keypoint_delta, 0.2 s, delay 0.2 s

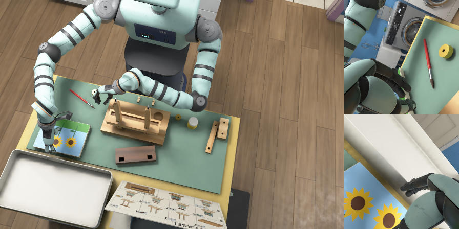R -370 1233 408, 4 98 20, -21 21 -96, 81, tips 13 -10 103, 20 88 105, 5 89 105. L -197 1219 586, -25 90 -35, 97 21 -14, 12, tips 12 -27 105, 20 -51 105, 5 -52 105. Base. Camera 1312, 8 91 40, 100 -9 0

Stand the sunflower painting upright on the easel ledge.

R500500500t500500500i500500500m500500500 L408526501496486473508496485t500500500i500500500m500500499 B500500500
